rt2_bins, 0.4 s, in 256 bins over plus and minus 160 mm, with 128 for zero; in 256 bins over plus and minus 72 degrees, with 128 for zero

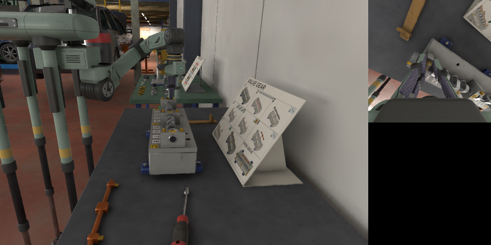R 568 -32 179, 1 0 -100, 55 -83 0, 16. Base. Camera 525 -1101 418, 8 94 -33, 100 -8 2

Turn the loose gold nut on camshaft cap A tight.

0 127 130 128 128 128 214 220 128 128 128
